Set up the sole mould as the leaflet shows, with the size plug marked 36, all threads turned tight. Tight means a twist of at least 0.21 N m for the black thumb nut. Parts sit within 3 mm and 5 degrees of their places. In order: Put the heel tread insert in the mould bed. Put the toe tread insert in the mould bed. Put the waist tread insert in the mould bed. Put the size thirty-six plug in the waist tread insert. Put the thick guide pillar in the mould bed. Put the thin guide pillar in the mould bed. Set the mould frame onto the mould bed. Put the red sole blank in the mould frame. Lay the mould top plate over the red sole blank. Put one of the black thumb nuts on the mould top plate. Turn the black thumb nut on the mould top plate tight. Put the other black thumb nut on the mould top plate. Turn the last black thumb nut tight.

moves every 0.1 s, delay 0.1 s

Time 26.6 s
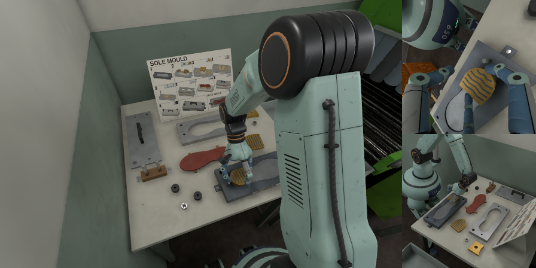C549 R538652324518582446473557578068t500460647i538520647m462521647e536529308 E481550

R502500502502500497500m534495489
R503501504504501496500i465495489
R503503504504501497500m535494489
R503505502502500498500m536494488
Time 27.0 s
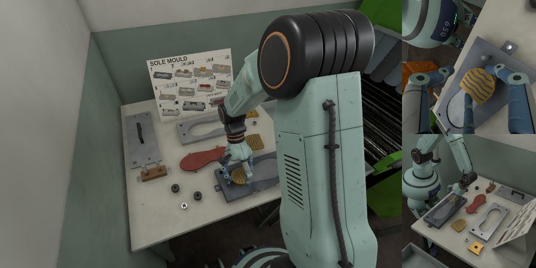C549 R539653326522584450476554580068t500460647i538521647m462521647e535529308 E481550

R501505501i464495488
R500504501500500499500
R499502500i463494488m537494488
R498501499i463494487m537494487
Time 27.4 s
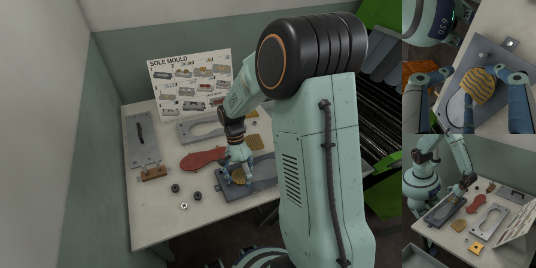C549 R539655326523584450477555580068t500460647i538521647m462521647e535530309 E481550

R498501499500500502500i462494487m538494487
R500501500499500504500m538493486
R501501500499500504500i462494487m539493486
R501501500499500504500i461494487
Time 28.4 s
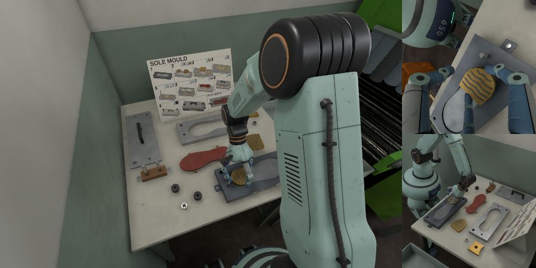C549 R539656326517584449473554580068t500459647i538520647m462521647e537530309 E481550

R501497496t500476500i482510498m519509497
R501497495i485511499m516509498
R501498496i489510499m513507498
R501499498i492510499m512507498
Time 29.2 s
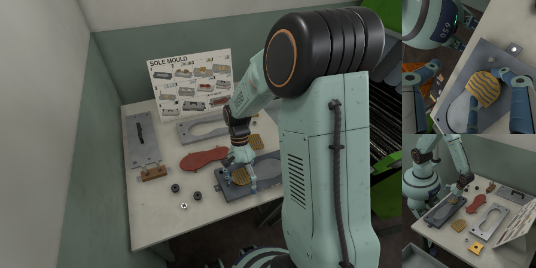C549 R540654323517584449473554580098t500435647i539535647m460537647e537528307 E481550

R500499500i508507500m497501500
R500492500i510507500m495500500
R499485500i512505499m492499500
R500482500i511495500m489497500
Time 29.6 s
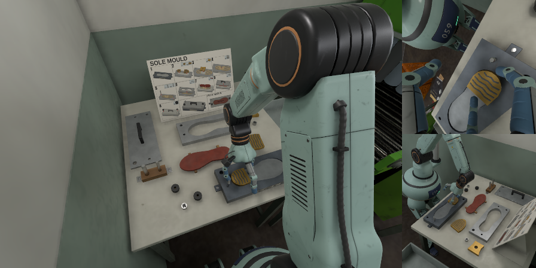C549 R540650323517584449473554580109t500435647i548542647m455538647e538526304 E481550

R500482500i507494500m489496500
R500489500i505493500m492496500
hold
hold
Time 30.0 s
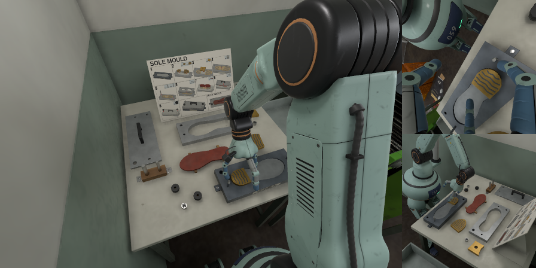C549 R540645323517584449473554580114t500435647i556534647m444533647e538524301 E481550

hold
hold
R500491503501500501500t500504500i498498500m502499500
R500480508504500502500t500512500i488493501m512493501
R501470516510499504500t500504500i497498500m503498500
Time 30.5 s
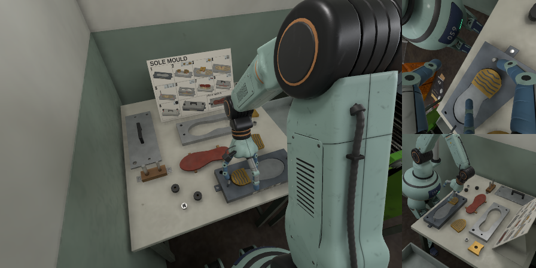C550 R540643324517585450472553580111t500437647i555532647m445532647e539522298 E481550

R503463523516498506500t500511500i487492500m513492500
R505462530523494507500t500495500i504502499m495502499
R507466533530489506500i505503499
R510479532534484504500
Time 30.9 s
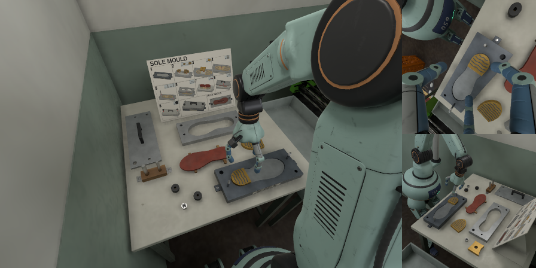C549 R541628336510597477463525589096t500443647i548528647m451528647e543512279 E481550

R512493529534479501500
R516501531532475497500
R518505533528472493500
R520512535519468489500
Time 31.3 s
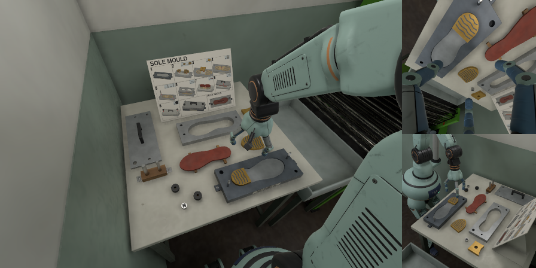C549 R547625351509596527435485574108t500438647i554531646m446531647e545508267 E481550

R521518535508466484500
R522525535497467479500
R521529533488470476500
R519531530481475475500
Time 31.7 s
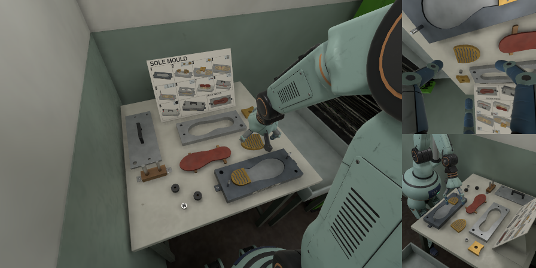C549 R555631364512591540408496539108t500438647i554531646m446531647e546512279 E481550

R516531525477481474500
R513534521475485472500
R509535518477488474500
R505531512484492481500
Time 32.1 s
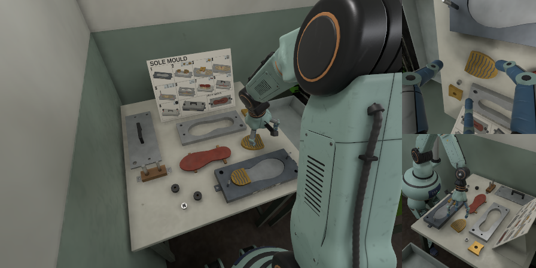C549 R563647376541590514409542499108t500438647i554531646m446531647e541529309 E481550

R503523505493497490500
R501513500498499496500
hold
hold
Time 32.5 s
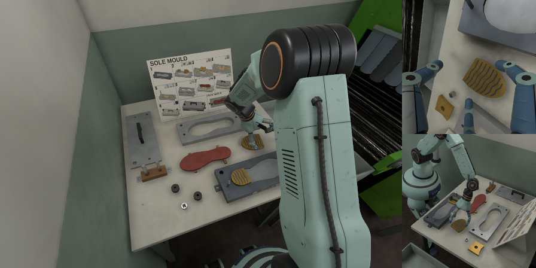C549 R565654378552585507416553489108t500438647i554531646m446531647e539536315 E481550

hold
hold
R503506501
R504512502500499500500
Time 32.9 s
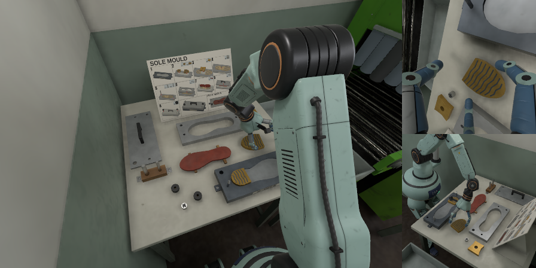C549 R565655378552585507416553489108t500438647i554531646m446531647e539536316 E481550

R503516502
R501517501
R500514500
R500510500
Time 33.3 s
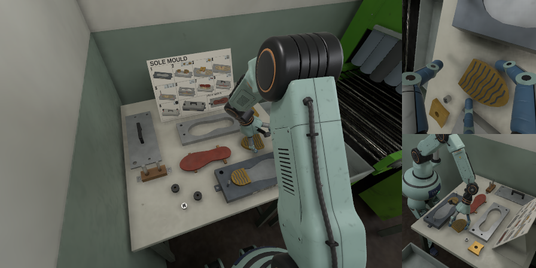C549 R566662378552585507416553488108t500438647i554531646m446531647e539540319 E481550

hold
R501505499
R502504500m501502500
R502504500i501504501
Ri501505501m501503500
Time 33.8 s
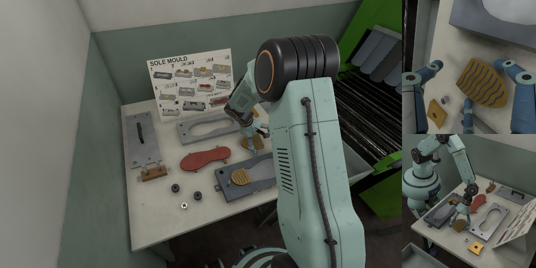C549 R566663378552585507415552488107t500438647i554529646m446530647e539540320 E481550

hold
Rt500506500i493500501m506499500
R502502500t500512500i489496501m511495500
R502499500i489496500m511495500
Rt500505500i489496500m509495500
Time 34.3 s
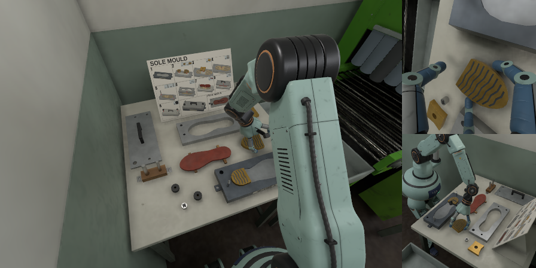C549 R566662378552585507416552488091t500448647i547526647m452527647e539540319 E481550

Rt500513498i477488496m522488497
Rt500525494i463480489m537480490
R500500500t500526494i460479487m541479488
Rt500489501i498504500m503503500
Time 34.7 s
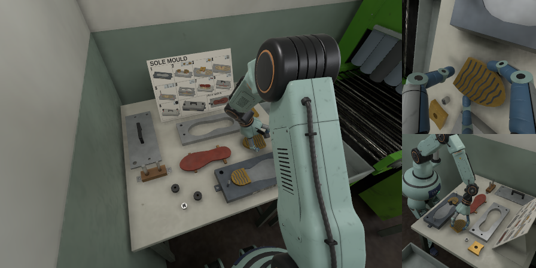C549 R566663378552585508416553488067t500471642i545514646m454515646e539540319 E481550

Rt500479504i497512501m504510500
Ri497514501m505512501
Rm506505500
Ri494504500m507504500
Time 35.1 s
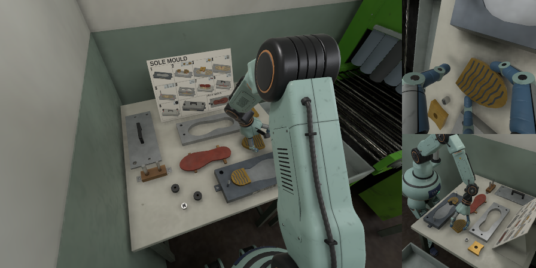C549 R566662378552585508416553489089t500451646i547527647m453526647e539540319 E481550

Ri493503499m508502499
Ri492502499m509502499
Ri491501499m509501499
Ri490499500m510500500
R499500500m511499500
R499495500i489498500
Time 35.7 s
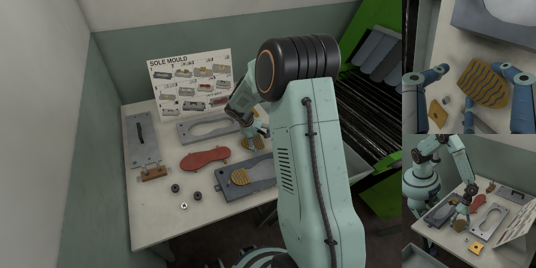C549 R566662378552585508416553489089t500450646i547528646m453527646e539540319 E481550

R500489500i488498500m512498500
R500484500i487496499m513496499
R500482499
R500488499i486495499m514495499
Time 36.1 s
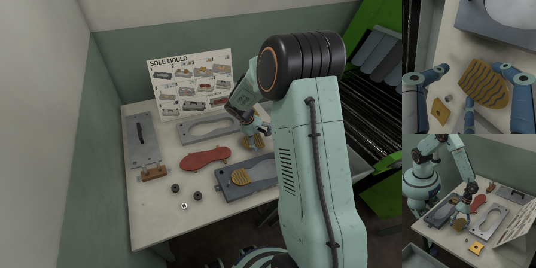C549 R566659378552585508416553489090t500450646i547529647m454529647e539538317 E481550

Ri485494499m515494499
Ri484494499
Ri484494499m516494498
Ri483494499
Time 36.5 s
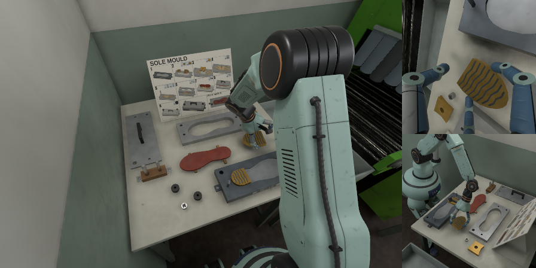C549 R566656378552585508416553489088t500450646i546527647m454526647e539536316 E481550

Rm517494498
Ri482494498m518495498
Ri481495498
R500497499501502501500i481495498m519495498
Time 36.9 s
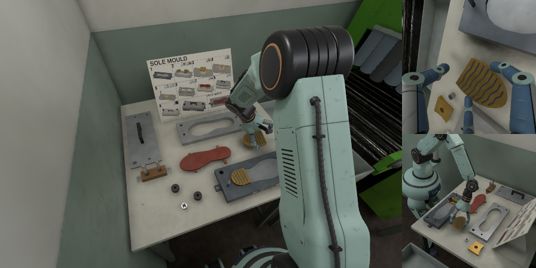C549 R566656378552585508416553489087t500450646i546525647m454525647e539536316 E481550

R501491497504507504500i480495498m520495498
R502487494508515509500
R503487489513524514500i479495497m521495497
R504489486516531517500i478495497m522495497
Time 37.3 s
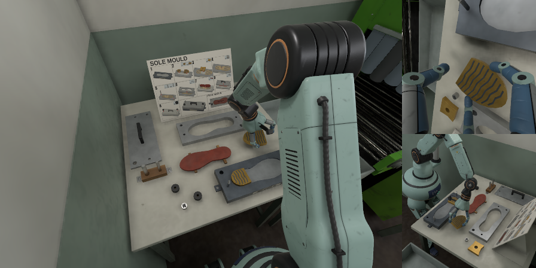C549 R567652376546589507411545507087t500450646i546525647m454525647e542531311 E481550

R503490485516535518500
R503490483516537519500i477495497m523495497
R503491483515538518500i476495496
R503492482513539516500m524495496
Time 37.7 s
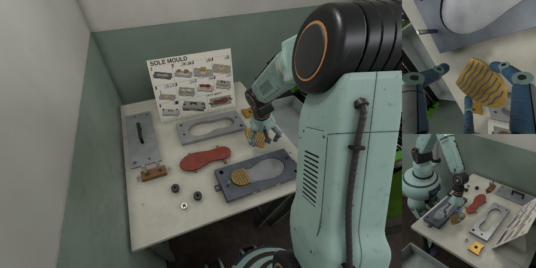C549 R567648369526596511422514561086t500450646i546525647m454525647e548523301 E481550

R502493482509539515500i475495496
R501494482506540515500m525495496
R502494481502542514500i474496495
R502495481498542514500i473496495m526495496
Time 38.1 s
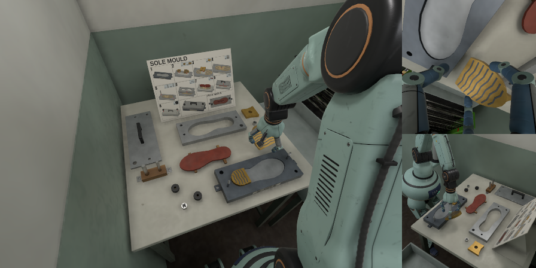C549 R568646362512598513471491595086t500450646i546524647m454524647e551519295 E481550

R501496480494542514500
R501497481490540514500i473496495m527496496
R501497482486538515500i472497495m528496496
R502498481483538515500
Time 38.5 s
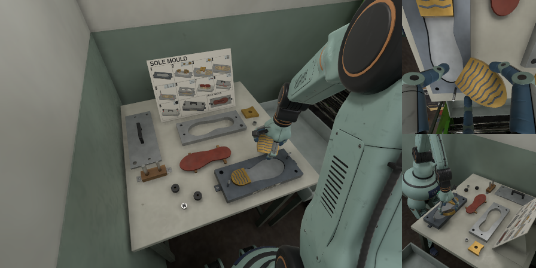C549 R568644353495600499535503594086t500450646i546524646m454524647e555519295 E481550

R504501482482536515500i471497495m529496495
R505505483481535516500
R507510485480534516500i471496494m530496494
R508515487482530514500i470496494m531496494
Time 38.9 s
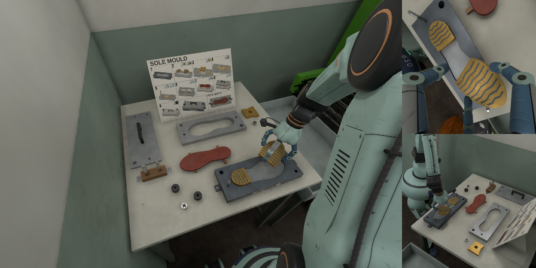C549 R568645344467592482573538557086t500450646i545525647m454524647e565525303 E481550

R506518492488520510500
R504516495493511505500i469496494m532496494
R501509498497504502500
R500502499m533496493
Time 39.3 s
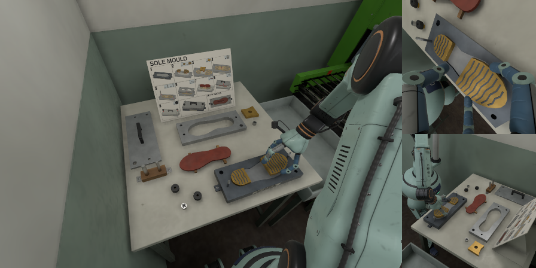C549 R570652341450584478579554528086t500450646i545525646m454525647e572532308 E481550

Ri468495493
Ri467495493m534495493
hold
Rm535495492
Ri466494493
Ri465494493m536495492
R500500500500500501500
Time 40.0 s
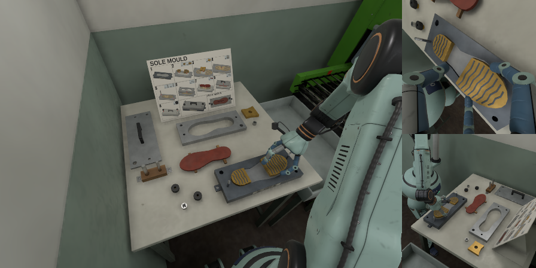C549 R570652341450584478579555529087t500450646i546525646m454526647e572532308 E481550

R498503499499501503500i464494492
R498504498499501504500m537494491
R499504499
R500503500i463493491m538493491
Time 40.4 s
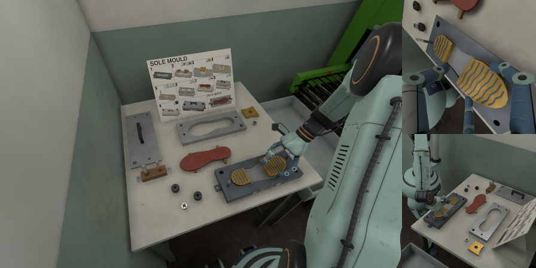C549 R569654340446581478577558527087t500450646i546526647m455526647e574533309 E481550

R501502500i462493491
R502500501m538493490
R501500500501500498500i461493491m539493490
R500501500501500497500
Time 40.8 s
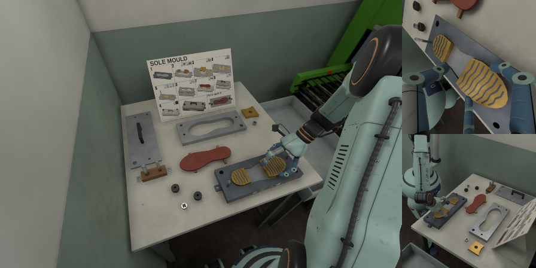C549 R570654341446581478577558527086t500450646i546525647m455526647e574534310 E481550

R499501500501500496500i461493490
R500501500501500497500i460493490m540492489
R500501500
Ri459493490m541492489
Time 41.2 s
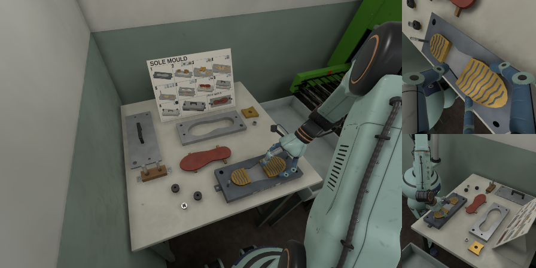C549 R570655341450584480579554528086t500450646i546525646m455525647e572532309 E481550

Ri459493489
Ri458493489
R500500500t500489500i466499494m533498494
R499499500t500477500i477506500m523505500
R498498500t500476500i482510503m518509503
R498497500i486512504m515509503
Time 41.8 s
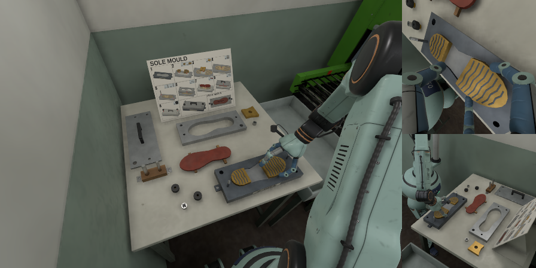C549 R569655341450584480579554528099t500434647i545527647m453529648e572532309 E481550

R499499499i490512502m512508502
R500501499i494511500m509508500
R500501500i497512499m506509499
Ri501513498m501507499
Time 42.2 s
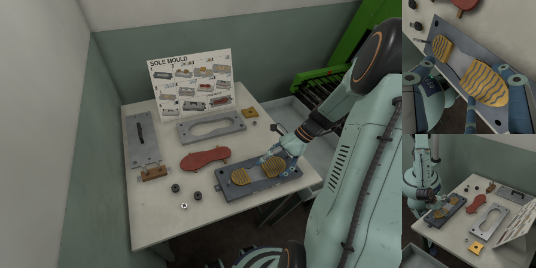C549 R569653340450584480579554529111t500424647i546533651m453535651e571531308 E481550

R500502500t500501500i503514498m498506499
Ri506514497m495505498
R500499500i509514496m492505498
R501491500i512514495m490504497
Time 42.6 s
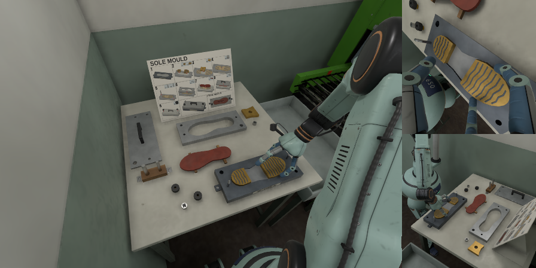C549 R568653340450584480579554529117t500425647i548537650m450540649e571530307 E481550

R500484500i513510495m489499498
R500481500i509497498m490496498
R500484500i506492500m493495499
R500492500i503491501
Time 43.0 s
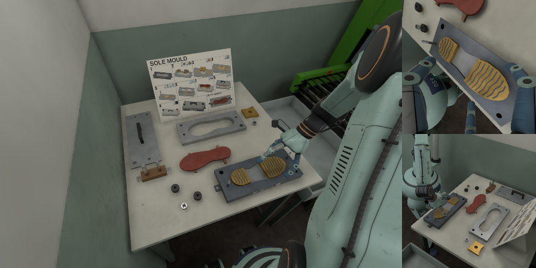C549 R568646340450584480579554528134t500425647i562546646m438539647e569527304 E481550

R500498500500500500500i502493501
hold
hold
hold
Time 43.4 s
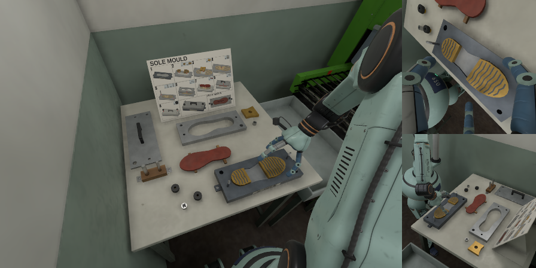C549 R568645340450584480579554528133t500425647i564538647m435537647e569527303 E481550

R500492505504496497500t500510500i492495500m508495500
R499485511509490494500t500512500i490494500m510494500
R499487520516482489500t500510500i490494500m510494500
R499492529522475484500t500506500i490494500m510494500
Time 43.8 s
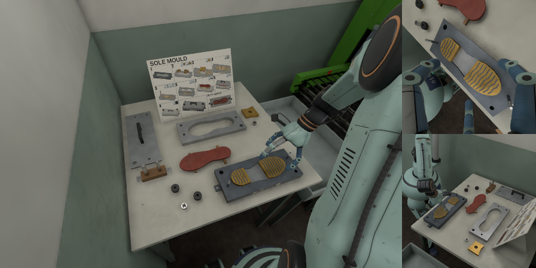C549 R569641345461591485578541547112t500436647i555532647m444532647e564523299 E481550

R499496535524471481500t500504500i490494500m510494500
R500498537524469480500t500505500i490494500m510495500
R501499539523467480500t500506500i496497500m504498500
R501501539521466481500t500508500i496498500m504498500
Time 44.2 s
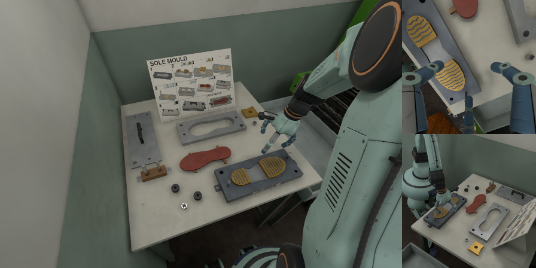C549 R570640362490599507552499586091t500442647i545526647m455526647e556519295 E481550

R501502540519464481500t500505500i499500500m501500500
R501503542516463481500t500505500i488493499m512493499
R501504543512462481500t500501500i499499500m501499500
R501506543508460481500t500504500i495497500m505497500
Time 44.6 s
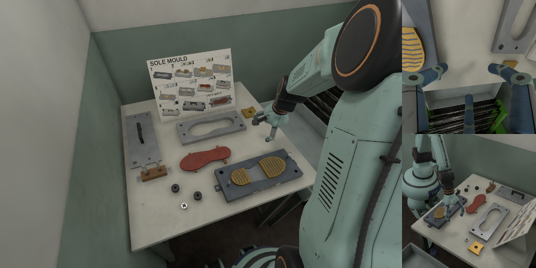C549 R570641381506595530494470595077t500448647i538522646m462522646e553522299 E481550

R501506542503460481500t500502500i505502500m496503500
R500507542499460480500m497502500
R500508542494461480500
R500508541490462479500
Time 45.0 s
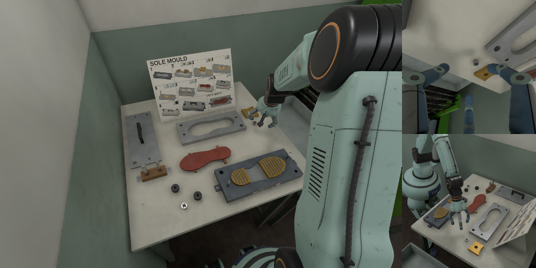C549 R571644399513593534434482573082t500450647i542524646m458524646e552530310 E481550

R501508540487463479500
R500509539484465478500
R499510536483467477500
R497510534482468475500
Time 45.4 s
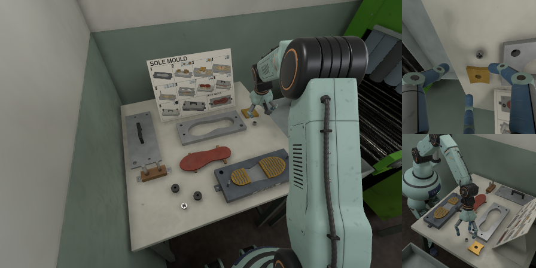C549 R571647413525594524408516535082t500450647i543524646m458525646e551541321 E481550

R497511532482470475500
R497513528484472476500
R498515520488479481500
R498515512492487487500
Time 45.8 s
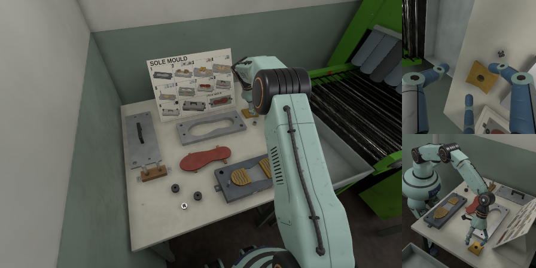C550 R570653426550585516416552482082t500450647i543524646m458525646e543567335 E481550

R500510506497494494500
R500504502500498498500
hold
hold
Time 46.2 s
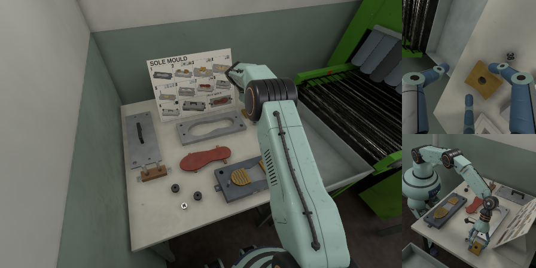C549 R570655428553583516421556476082t500450647i543524646m458525646e542571337 E481550

hold
R500506502
R501512503500499500500
R501516502
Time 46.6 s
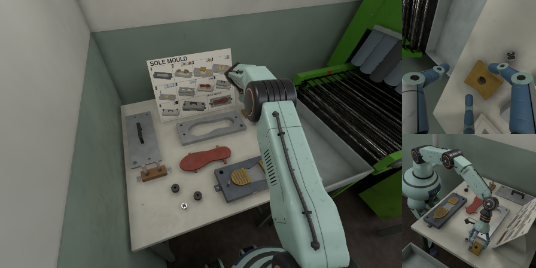C549 R571658429553583517421556475082t500450647i543524646m458525646e542573337 E481550

R501516501
R500514500
R500510500
hold
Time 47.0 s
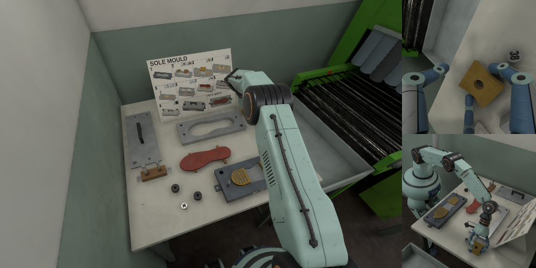C549 R571663429553583517421556475082t500450647i543523646m458525646e542576338 E481550

R500503500
Ri500503501
Rm499501500
Ri500504501
hold
Rt500506500i494500500m505498500
R500500501t500512500i489496500m511495500
R500498501t500512500m511494500
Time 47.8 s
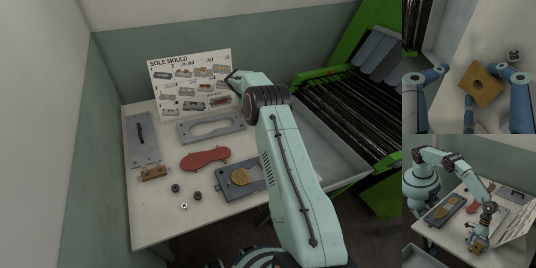C549 R571664429553583517421556475077t500454647i541522646m459523646e542577339 E481550

R500497500t500508498i490495498m510494498
Rt500515496i478487493m522487493
R500499500t500523491i466481484m534481484
R500500500t500518493i468484486m532485486
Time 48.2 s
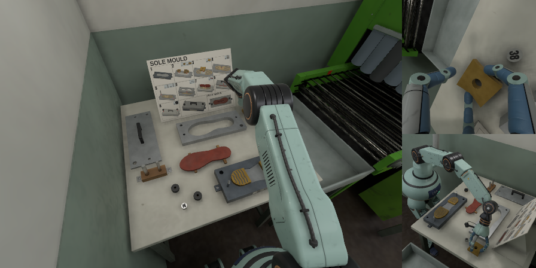C549 R571663429553583517421556475054t500470644i535515646m465515646e542576338 E481550

Rt500488504i498503501m503506501
R500500500i498508502m503511502
Rt500484506i497509502m503512502
Ri495506501m505505501
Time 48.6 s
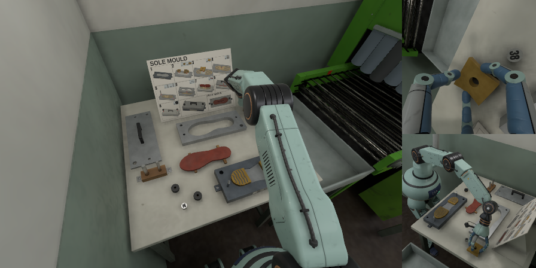C549 R571663429553583517421556475059t500466646i536516647m465518647e542576338 E481550

Ri493505500m505503500
Ri492505500m506501500
Ri492503499m507500499
Ri491501499m507499499
